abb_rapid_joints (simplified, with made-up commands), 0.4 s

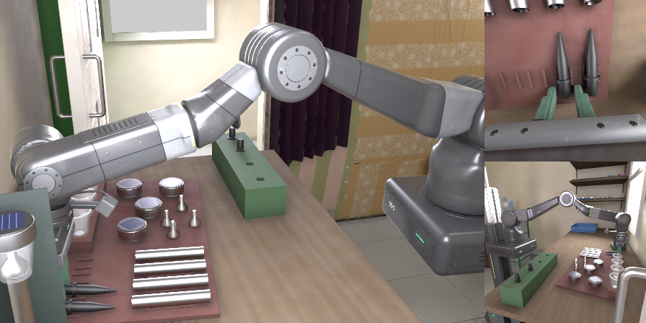R joints -14 80 22 0 78 14, 811 127 29, 0 0 -100, 0 100 0, 28. Torso joints 455. Camera 628 818 527, -14 -91 -39, -99 14 1
MoveAbsJ [-14.5,80.2,21.5,0.2,78.2,14.2], v10, fine, tool0;
g_MoveTo 27.8;
Set_torso [454.9];

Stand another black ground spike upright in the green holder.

MoveAbsJ [-14.4,80.3,21.5,0.2,78.3,14.2], v10, fine, tool0;
g_MoveTo 0.0;
